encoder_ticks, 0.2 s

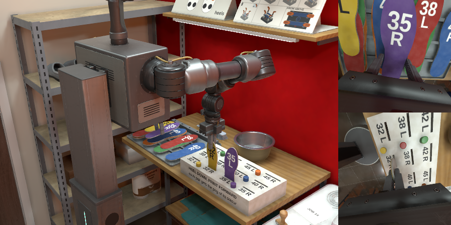R joints 90 14 -121 115 -60 -13 -79, 407 -124 930, 0 1 -100, 100 -8 0, 4. L joints 77 43 -122 93 -43 -14 -55, 480 343 823, 10 -5 -99, -21 -98 3, 59. Torso joints 861. Base. Camera -682 -1155 1722, 59 71 -39, 76 -65 -4
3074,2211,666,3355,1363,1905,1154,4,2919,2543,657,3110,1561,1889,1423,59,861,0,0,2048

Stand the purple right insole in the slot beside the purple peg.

3073,2212,665,3353,1364,1904,1145,26,2919,2575,668,3183,1631,1831,1359,50,860,0,0,2048
